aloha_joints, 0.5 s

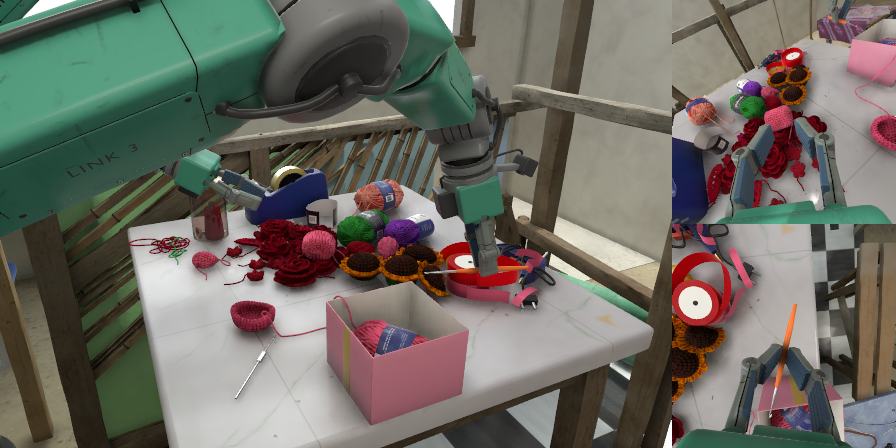R joints 113 9 43 63 -62 -60 64, 692 -177 127, 25 -10 -96, -37 -93 0, 8. L joints 139 -5 0 138 -28 63 -1, 493 183 142, 77 -43 -46, -52 -85 -7, 28. Torso joints 195. Camera 219 -646 458, 43 82 -39, 89 -46 0
[2.425, -0.084, 0.002, 2.405, -0.482, 1.104, -0.010, 0.24, 1.978, 0.153, 0.757, 1.107, -1.086, -1.043, 1.123, 0.07, 0.195]

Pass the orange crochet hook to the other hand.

[2.401, -0.004, -0.112, 2.434, -0.786, 1.152, -0.052, 0.24, 2.034, 0.187, 0.830, 1.361, -1.168, -0.952, 0.960, 0.00, 0.196]
